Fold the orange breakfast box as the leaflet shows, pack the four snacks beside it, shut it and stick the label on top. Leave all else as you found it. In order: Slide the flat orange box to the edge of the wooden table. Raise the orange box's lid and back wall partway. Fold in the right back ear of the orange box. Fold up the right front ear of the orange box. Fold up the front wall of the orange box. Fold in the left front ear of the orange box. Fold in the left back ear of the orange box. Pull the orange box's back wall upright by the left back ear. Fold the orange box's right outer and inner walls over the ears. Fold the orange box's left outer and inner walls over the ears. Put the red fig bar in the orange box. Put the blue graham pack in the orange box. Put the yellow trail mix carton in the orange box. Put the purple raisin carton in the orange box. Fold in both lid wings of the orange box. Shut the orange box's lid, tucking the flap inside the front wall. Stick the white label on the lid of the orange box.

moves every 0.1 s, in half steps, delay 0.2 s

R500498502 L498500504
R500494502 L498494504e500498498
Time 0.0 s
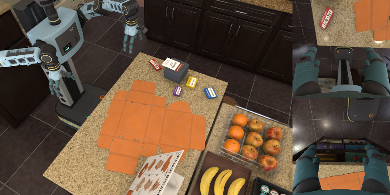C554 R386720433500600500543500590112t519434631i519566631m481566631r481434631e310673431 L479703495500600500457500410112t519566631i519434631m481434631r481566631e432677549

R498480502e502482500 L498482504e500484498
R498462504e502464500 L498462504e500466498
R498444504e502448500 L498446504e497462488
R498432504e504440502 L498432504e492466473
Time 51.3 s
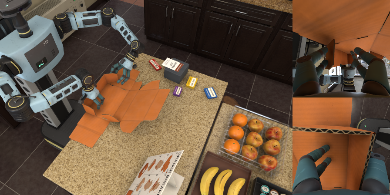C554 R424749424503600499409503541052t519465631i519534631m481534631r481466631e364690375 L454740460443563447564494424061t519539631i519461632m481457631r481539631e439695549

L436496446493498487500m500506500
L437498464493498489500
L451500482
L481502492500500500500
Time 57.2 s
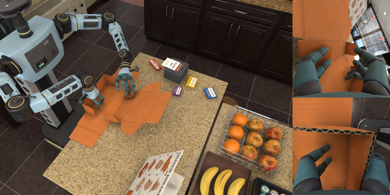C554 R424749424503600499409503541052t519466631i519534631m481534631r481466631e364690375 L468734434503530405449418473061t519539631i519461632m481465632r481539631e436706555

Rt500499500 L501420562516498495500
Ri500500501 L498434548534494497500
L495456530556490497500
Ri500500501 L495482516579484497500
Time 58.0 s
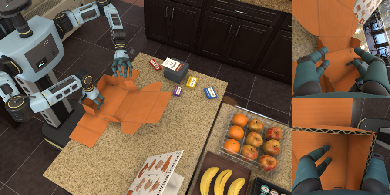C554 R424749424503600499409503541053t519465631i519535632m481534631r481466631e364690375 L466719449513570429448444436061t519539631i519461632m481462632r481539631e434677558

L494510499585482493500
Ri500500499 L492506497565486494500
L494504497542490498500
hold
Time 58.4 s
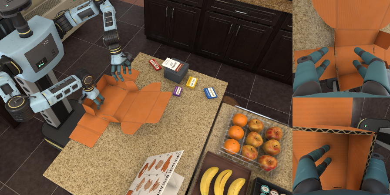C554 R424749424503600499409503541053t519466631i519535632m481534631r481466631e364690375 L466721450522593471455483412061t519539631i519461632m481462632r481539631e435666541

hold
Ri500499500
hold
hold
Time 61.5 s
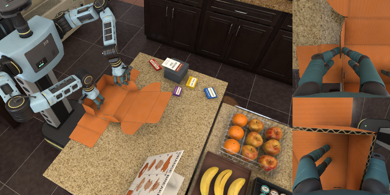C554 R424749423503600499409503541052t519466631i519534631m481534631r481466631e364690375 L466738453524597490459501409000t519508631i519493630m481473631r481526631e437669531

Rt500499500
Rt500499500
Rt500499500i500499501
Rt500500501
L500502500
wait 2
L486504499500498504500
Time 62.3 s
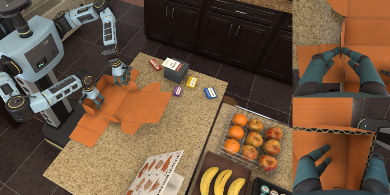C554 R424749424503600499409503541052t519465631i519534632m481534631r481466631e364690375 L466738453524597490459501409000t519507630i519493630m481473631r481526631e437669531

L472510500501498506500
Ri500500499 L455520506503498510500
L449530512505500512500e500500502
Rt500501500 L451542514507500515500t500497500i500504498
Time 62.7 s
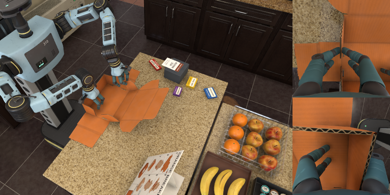C554 R424749424503600499409503541052t519465631i519534632m481534631r481466631e364690375 L462739453522597490460500408000t519507630i519493630m481473631r481526631e437669532

L461546515507500513500t500496499i500506496
L473540510505500510500t499495499i500509495
Ri500501500 L483528507t499493497i500511494
Rr500498501 L492516503t499492496i500514493
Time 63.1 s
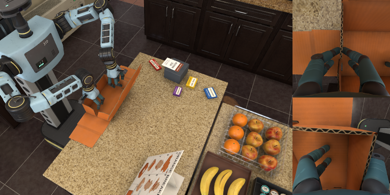C554 R424749423503600499409503541052t519466631i519534631m481534631r481466631e364690375 L455745455515599493460500409000t519507631i519492630m481473631r481526631e437670532

Lt499491495i500515493
hold
Rt500500501
hold
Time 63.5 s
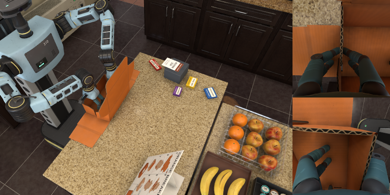C554 R424749423503600499409503541052t519466631i519535631m481534631r481466631e364690375 L454747456514599494460500409000t518506630i519493630m481473631r481526631e438671532

hold
Ri500500501 Lt501498499i500505498m500508501r500492501
Lt501496499i500507498m500510500r500490500
Lt502495499i500510497m500510500r500490500
Ri500499500 Lt501493498i500511497m500511499r500489499
Lt500491496i500512495m500511498r500489498
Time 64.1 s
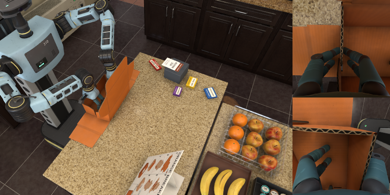C554 R424749423503600499409503541053t519466631i519535631m481534631r481466631e364690375 L454747456514599494460500409000t519507631i519492630m481479632r481520632e438671532

Lt499489495i500514494m500511498r500489498
Rr500497501 Lt498487493i500514492m500509498r500492498
hold
Lt499498499i500503498m500505499r500496499
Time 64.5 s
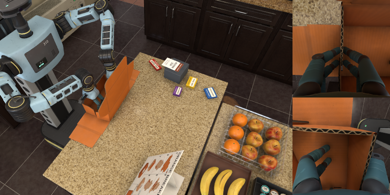C554 R424749423503600499409503541052t519466631i519534631m481534631r481466631e364690375 L454747456514599494460500409000t519507631i519493631m481491630r481508630e438671532

Lt500498499i500505497m500508498r500493498
Lt500497498i500508495m500511496r500491497
Lt500495497i500511494m500513495r500488495
Lt500493496i500513493m500514493r500486493
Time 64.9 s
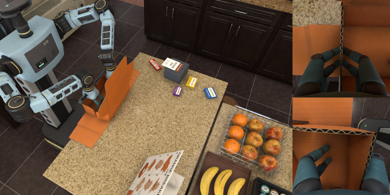C554 R424749423503600499409503541052t519466631i519534631m481534631r481466631e364690375 L454747456514599494460500409000t519507631i519492630m481492630r481508630e438671532

Lt500491496i500514493m500515492r500485492
L500500498500502502500
R498516500503504506500i500499499 L505500494500504502500
R498516502503508506500 L511500493500508500500
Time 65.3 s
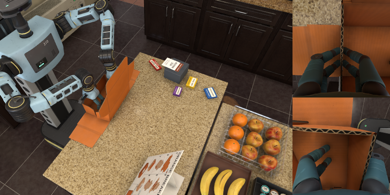C554 R424749423503600499409503541052t519466631i519534631m481534631r481466631e364690375 L454747456514599494460500409000t519507630i519493629m481493630r481507630e438671532

R498516502503510506500 L515500489500510500500
R498516502503510506500 L515502489500510500500
R498516502i500501500 L511502493500508500500
Rt500503500
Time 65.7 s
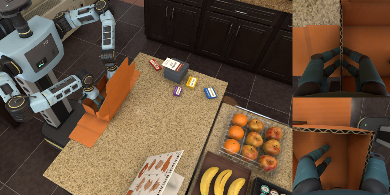C554 R424749424503600499410503544053t519464631i519533630m481534631r481465631e364690375 L455747455513599493456500410000t519507630i519493629m481493630r481507630e438672531

hold
Rr500499500
Rt500504500
L502502498
R496516502t500505500
R500500500500500500500
Rr500500501
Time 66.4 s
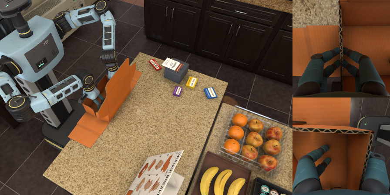C554 R424749424503600499411503546054t519464631i519534630m481534631r481465631e364690375 L456747454513599493453500412000t519507630i519493629m481493630r481507630e438672531

Rt500505500 L502502498
Rr500501500
Rr500502499
Rt500498500
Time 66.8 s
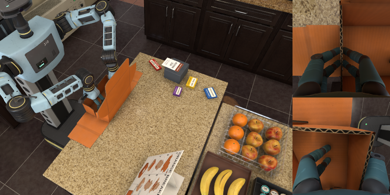C554 R425749423503600499411504546049t519468631i519534630m481534631r481464632e364690375 L457747454513599493453500412000t519507630i519493629m481493630r481507630e438672531

Rt500497500
Rt500495500i500502501m500502500r500498500
Rt500481500i500514501m500514500r500486500 L498504502499498494500
Rt500472498i500520500m500520500r500479500 L496510504497498488500
R498504500502500502500t500472497i500518500m500518500r500482500 L494514503499496484500
R496506502502500504500t500489499 L494514503506496482500
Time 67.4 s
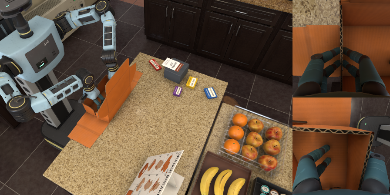C554 R425749424503600499411503546065t519458632i519540632m481540631r481460631e364690375 L457747454514599492454500411000t519507630i519493629m481493630r481507630e438672531

R492490501501500506500t500501501 L494514501514498483500
R490468501502498504500t500506502r500497500 L494514501519500486500t500498500i500503500m500503499r500497499
R488432503t500505501r500498500 L496516502523500488500t500497500i500505500m500505498r500495499
R483402509500496500500r500499500 L496516504523500488500t499495499i500508498m500507496r500494498
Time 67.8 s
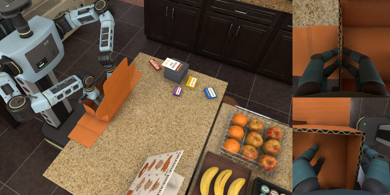C554 R424749424501600500411501546097t519440630i519554631m481554631r481447631e364690375 L456748454523597495455506411000t519507630i519493629m481493630r481507630e437670529

R483392511 L498518504521500488500t499493498i500511496m500511494r500493498
R485398511 L497518506517500489500t499492497i500514494m500514493r500491499
R489426507 Lt500491497i500515493m500515493r500493500
R494454505 L501518510506500497500
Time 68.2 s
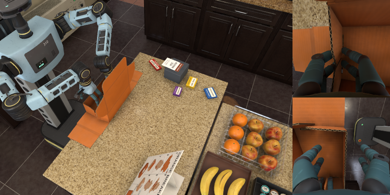C554 R421734424501600500411501545093t519445631i519554631m481554631r481445631e363683375 L456748453530595508456521413000t518506631i519492631m481491630r481505628e436669520

L501518510504500498500
hold
hold
hold
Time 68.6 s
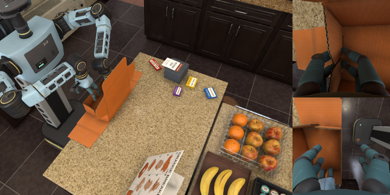C554 R420726425501600500410500545093t519445631i519554631m481554631r481445631e363680375 L456748453532594511457525413000t518506631i519491631m481491630r481505629e436669519

R491500487498480498500t500510500i500491500m500491500r500509500
R477500468499456494500t500512500i500489500m500489500r500512500
R463500447497430490500t500512500i500489500m500489500
R452500432495414488500t500505500i500490500m500490500r500511500
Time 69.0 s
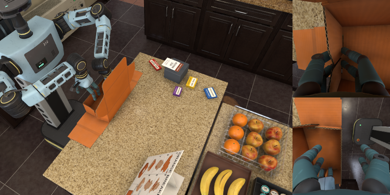C554 R419726424501600500408501540085t519450631i519551631m481551631r481448631e361681374 L456748453531594511457525413000t518506631i519491631m481491630r481505629e436669519

R446500425493406487500t500505500i500496500m500496500r500504500
R445500421491402487500i500496500m500496500r500505500
R443504419493402485500t500508499i500490499m500490499r500510499
R441512419496406482500t500502500i500498500m500498500r500502500
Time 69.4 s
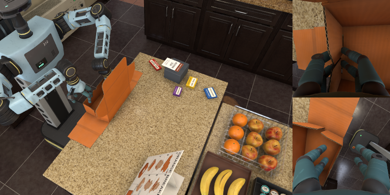C554 R413726414508600500400508499067t519458631i519541631m481541631r481459631e350683366 L456748453532594511457525413000t518506631i519491631m481491631r481505629e436669519

R433532416500414472500t500508500i500488499m500488499r500512499
R425554413505424464500t500498500i500503500m500503500r500497500
R418578408512434457500i500503500m500503500
R415594410518444451500
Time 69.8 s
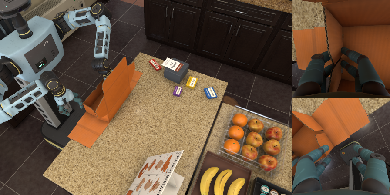C554 R401729397521598507421521443052t519465631i519534631m481534631r481466631e320690358 L456748453531594511457525413000t518506631i519491631m481491631r481505629e436669519

R424606423519458447500t500498500
R441614441517474445500
R465620467513496445500e409498548 Le502508496
R487622485511512447500
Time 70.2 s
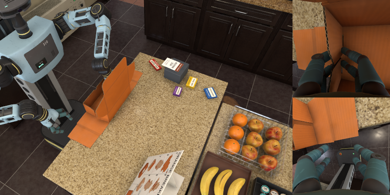C554 R390743385539589525448543427060t519462631i519538631m481538631r481462631e293693363 L456748453532594511457525413000t519506631i519491631m481491631r481505629e436669519

R511604493508520457500
R529578490505518468500
R543540488502512482500
R547506486
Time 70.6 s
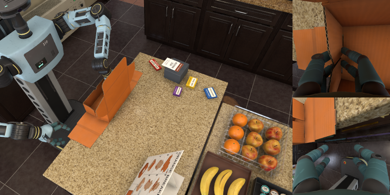C554 R387762380564571531464563431061t519462631i519539631m481539631r481461631e282693368 L456748453532594511457525413000t519506631i519491631m481491631r481505629e436669519

R537468491
R524438496
R518412506
R517396510498498498500
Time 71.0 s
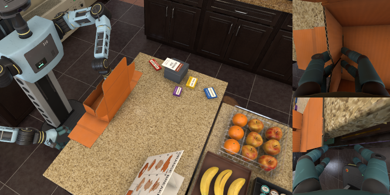C554 R394766378571565528465567434061t519462631i519539631m481539631r481461631e287695365 L456748453532594511457525413000t519506631i519491631m481491631r481504629e436669519

R529390515492492495500
R543394518485486493500
R561400519475478490500t500499500 Lt500500498i500507496m500508497r500501500
R583402515467470485500i500493500 Lt500500497i500508496m500512495
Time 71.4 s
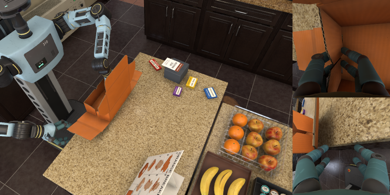C554 R396748379570565528467565432063t519462631i519542631m481539631r481461631e285693367 L456748453532594511457525413000t519506631i519491631m481490631r481504629e436669519

R594420522465466485500t500498501 Lt499500496i500510494m500515493
R594428526469472487500t500497501 Li500513494
R593440538i500499500 Lt498496498i500515493r500501503
R596452549494496497500t500498500e603494475 Lt498494499i500515492r500499502e500504496
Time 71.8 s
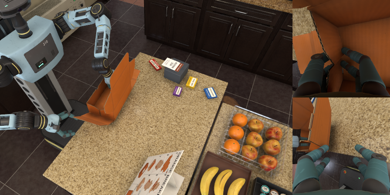C554 R407735381570565528480556419060t518463631i519539631m481539631r481461631e293693363 L456748454532594512457525413000t519507629i519492631m481490631r481504627e436669519

R595474560508512505500e608490481
R590490570517526514500t500500499
R582512575518534520500 Li500504499m500507498r500500503
R574526577512536521500t500501500 Li500506498m500512496r500499502
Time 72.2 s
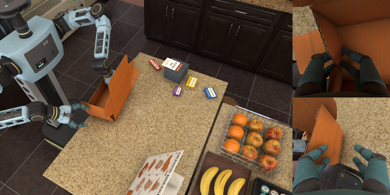C554 R423726388570565528487551415062t518460632i519539631m481539631r481462631e310692358 L456748454531594512457526413000t518508629i519493630m481491630r481504627e436669519

R561534566502528520500t500501500r500496501 Li500509497m500514495r500497502
R546536552493520515500r500494501 Li500514494m500515493r500498502
R525526530491510511500r500495501 Li500515493
R511516515r500496500 Li500515493r500500502
